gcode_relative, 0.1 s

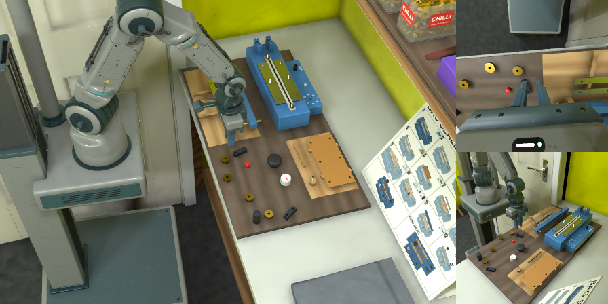R 422 -22 73, 0 0 -100, -10 99 0, 19. Camera 217 -1179 1383, 11 64 -76, 98 -17 0

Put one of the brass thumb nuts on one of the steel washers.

G91 G1 X-4.9 Y-7.8 Z-4.9 A0.0 B0.3 C2.3 S18.7
